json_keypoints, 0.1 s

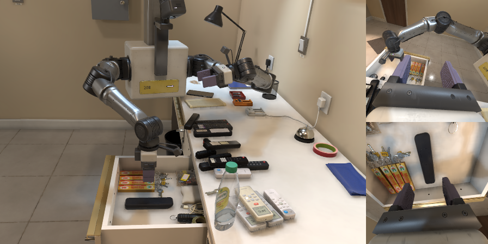R 691 -195 148, 0 0 -100, 97 -22 0, 64. L 533 54 433, -11 -97 -21, -99 12 0, 68. Camera 1651 -418 793, -86 31 -41, 31 95 5
{"right": {"points": [690.8, -194.6, 267.7, 649.6, -185.2, 147.7, 731.9, -204.1, 147.7]}, "left": {"points": [546.7, 170.2, 458.0, 489.4, 58.9, 432.7, 576.7, 48.6, 432.7]}}

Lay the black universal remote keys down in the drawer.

{"done": true}
